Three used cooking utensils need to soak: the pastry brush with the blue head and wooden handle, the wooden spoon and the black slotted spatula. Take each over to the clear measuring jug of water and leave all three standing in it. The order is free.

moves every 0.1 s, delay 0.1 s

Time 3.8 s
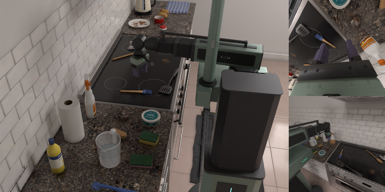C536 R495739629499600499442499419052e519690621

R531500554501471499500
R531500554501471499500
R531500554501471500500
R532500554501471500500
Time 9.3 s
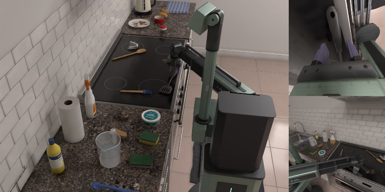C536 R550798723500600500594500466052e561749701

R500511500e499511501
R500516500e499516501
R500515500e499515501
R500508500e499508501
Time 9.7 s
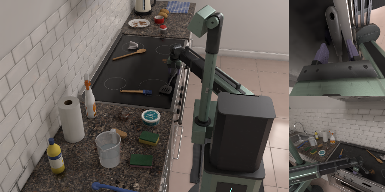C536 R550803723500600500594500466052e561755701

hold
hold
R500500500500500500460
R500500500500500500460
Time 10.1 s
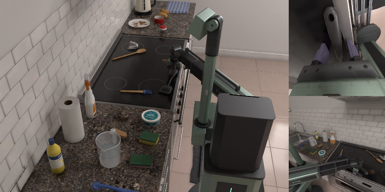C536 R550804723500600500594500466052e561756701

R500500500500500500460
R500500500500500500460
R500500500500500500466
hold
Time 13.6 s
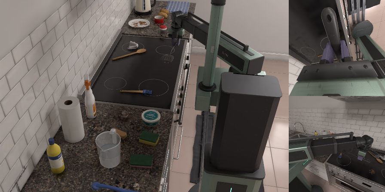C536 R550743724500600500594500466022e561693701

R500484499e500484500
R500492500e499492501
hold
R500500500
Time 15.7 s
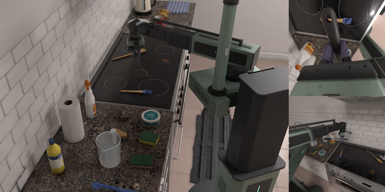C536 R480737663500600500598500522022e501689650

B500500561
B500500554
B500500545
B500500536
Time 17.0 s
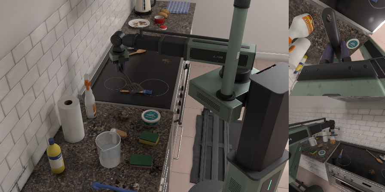C536 R463737630499600500590501543022e487689621

R488498467505488510500
R478496464509483515500
R473494465511481518500
R471491465510481520500
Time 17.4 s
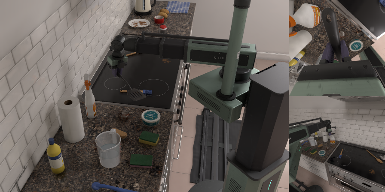C536 R456736615482598509578509562022e490689604

R471487464510481520500
R472484461511481519500
R473481458511481519500
R474479456510481520500
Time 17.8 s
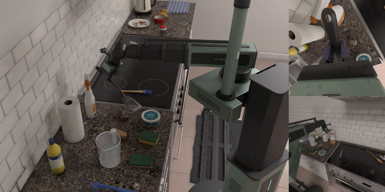C536 R444730599451586515553516583022e493688588

R476477453510481520500
R477476450510481519500
R480474448510481519500
R483473447510482519500
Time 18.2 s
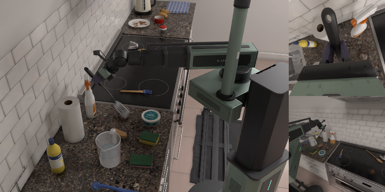C536 R433721577425566509522512597022e495689573

R487474446509483518500
R491476445507484516500
R496482443505486512500
R501489441502488507500
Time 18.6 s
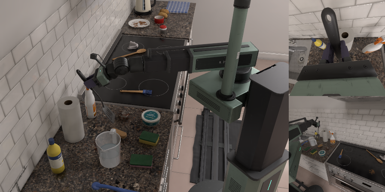C536 R429710553411545496496502600022e497689558

R504494440501489504500
R506498442500490501500
R506499450500491500500
R505500459500493500500
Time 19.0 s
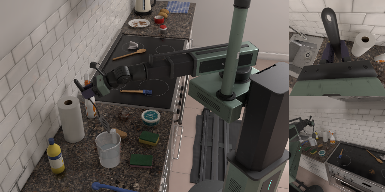C536 R431708528410540483481500598022e498689543

R504500472500495500500
R502500482
R501500492
R500500497500499500500
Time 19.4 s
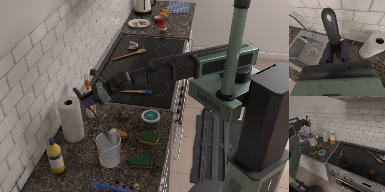C536 R432708516411540477475500597022e499689537

hold
hold
hold
R500504500e500503500
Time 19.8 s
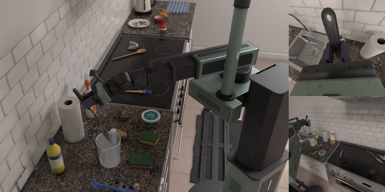C536 R432708516411540477474500597022e499689537

R500510500e500510500
R500516500e500516500
R500522500e500519500
R501527500e499521500
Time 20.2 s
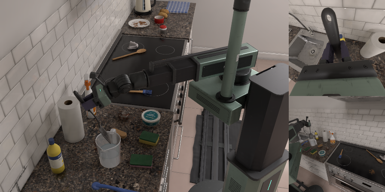C536 R432713516411540477474500597022e498695537

R500528500e499522500
R500526500e499521500
R500524500e500521500
R500525500e500521500
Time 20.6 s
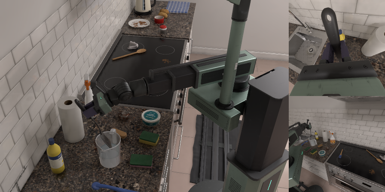C536 R432724516412542477474500597022e498705537

R500525500e500521500
R500525500e500521500
R500524500e500521500
R500525500e500521500
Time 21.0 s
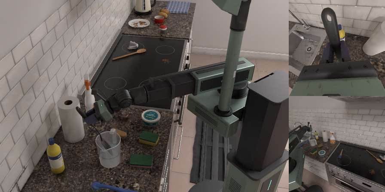C536 R432734516412542477474500597022e498715537

R501525500e500521500
R501522500e501521500
R500516500e501520500
R500509500e500511500
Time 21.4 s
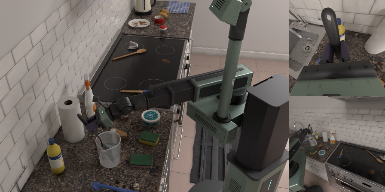C536 R432744516412541477474500597022e499725537

hold
hold
hold
hold
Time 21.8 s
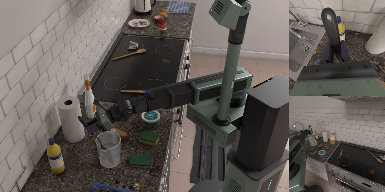C536 R432745516411540477474500597022e499725537

R500500501500500500529
R501500501
hold
R504500501499501499500
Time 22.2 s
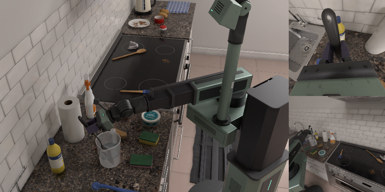C536 R433745516411540477474500597038e499725537

R513501505497502498500
R523502510494503497500
R532505521484510492500
R535509531474518487500
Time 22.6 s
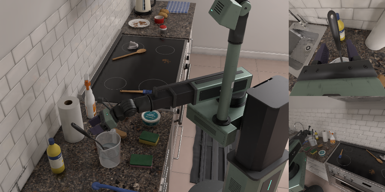C536 R440746520412542478479509597051e508725542

R529511533469522485500
R520512532468524485500
R515513531469525486500
R513512532469527487500
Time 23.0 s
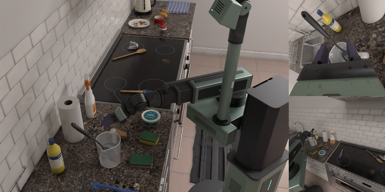C536 R452750534416552485518553583051e517725551

R511512533470528488500
R510512533471529489500
R509511534471530490500
R507511535472531490500
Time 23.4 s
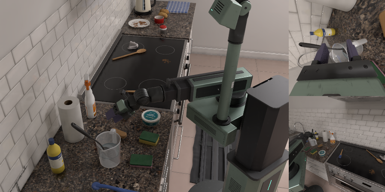C536 R457755549421561493556575535051e519725560

R506510536473531491500
R506510536474532492500
R506509537474533493500
R505509537475534494500
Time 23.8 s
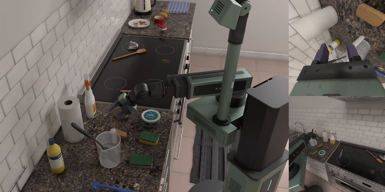C536 R460760565429570502567569472051e519725569

R504509537476535494500
R503509537476535495500
R503508537477535496500
R503508536478536496500
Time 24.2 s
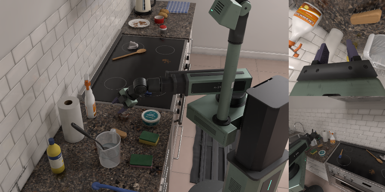C536 R462763581438578509542543420051e517725579

R502508536479537496500
R502507536479537497500
R502507536480538498500
R502506535481538498500
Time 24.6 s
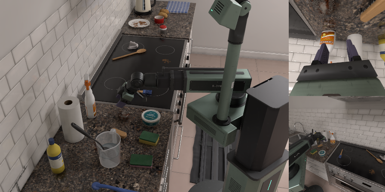C536 R463767597449585514490510401051e512725590

R501506534482538498500
R501506534482539498500
R500505533483539499500
R500505533484539499500
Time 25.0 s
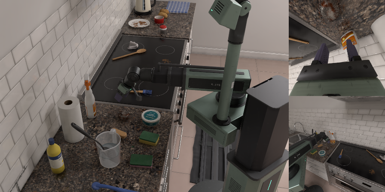C536 R463769612460590516436485425051e507725602

R501505532485540499500
R501504531485540499500
R500504531486540499500
R500504531487540498500
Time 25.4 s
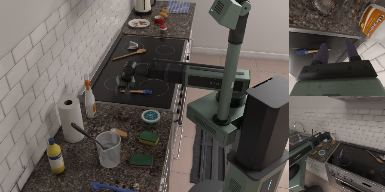C536 R464771627471595515405474481051e501725615

R500504529488541498500
R500503529489541498500
R500503528490541498500
R500503527490541498500
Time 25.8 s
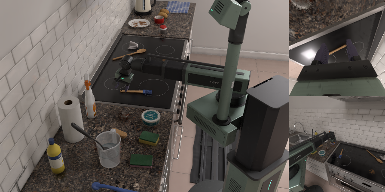C536 R464773640483598511413480546051e495725627

R500502528491542497500
R500502529492542496500
R499501532493542496500
R499501537494541496500
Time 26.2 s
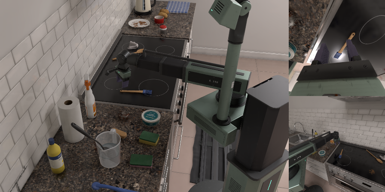C536 R464774653493600505459493591051e489725642

R498501539495533496500
R496500538497524497500
R497500529499514499500
R499500519500507500500
